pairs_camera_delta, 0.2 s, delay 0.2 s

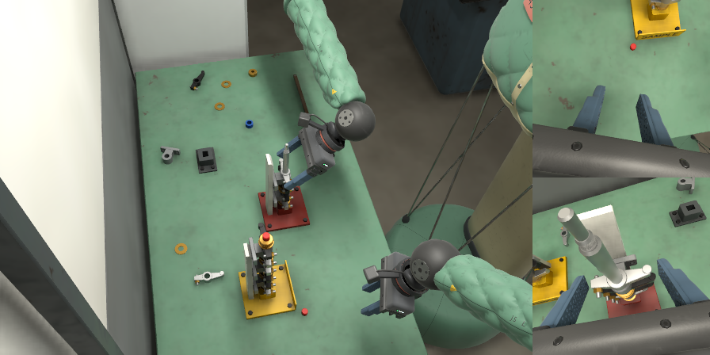R 48 -20 1293, -71 50 50, -16 -81 57, 86. L 209 248 1099, -42 47 78, 15 -81 57, 40. Base. Camera 1981, 0 -58 -82

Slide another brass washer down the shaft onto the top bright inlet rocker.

R: position x=+21 y=-16 z=-10 | L: position x=+0 y=+0 z=+0 | base forward=+0 left=+0 turn_left=+0.0
